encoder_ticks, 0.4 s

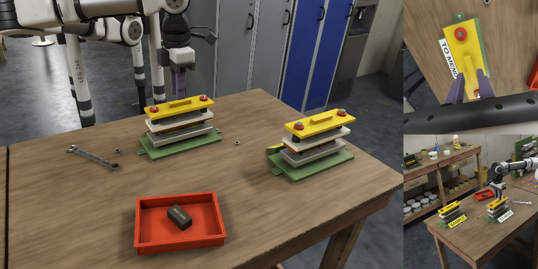R joints 61 105 -74 124 -70 95 -22, 618 27 1014, 1 0 -100, 100 -4 1, 25. Torso joints 613. Base. Camera 1266 -254 1343, -74 40 -55, 47 88 1
2739,3239,1210,3453,1257,3128,1797,25,613,0,0,2048

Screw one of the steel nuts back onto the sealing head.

2887,3237,1228,3471,1269,3138,1883,25,613,0,0,2048
